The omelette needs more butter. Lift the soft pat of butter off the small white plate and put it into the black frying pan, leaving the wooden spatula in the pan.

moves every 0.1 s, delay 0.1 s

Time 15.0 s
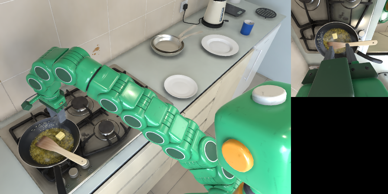C546 R422691393500600500584500446039e485627369

hold
hold
hold
hold
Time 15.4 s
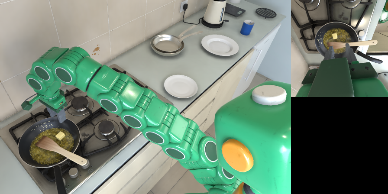C546 R422691393500600500584500446039e485627369

hold
hold
hold
hold
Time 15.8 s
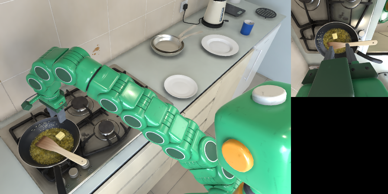C546 R422691393500600500584500446039e485627369

hold
hold
hold
hold
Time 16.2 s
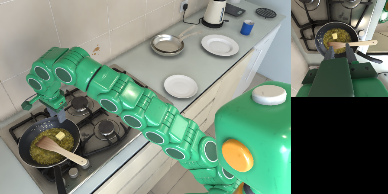C546 R422691393500600500584500446039e485627369

done
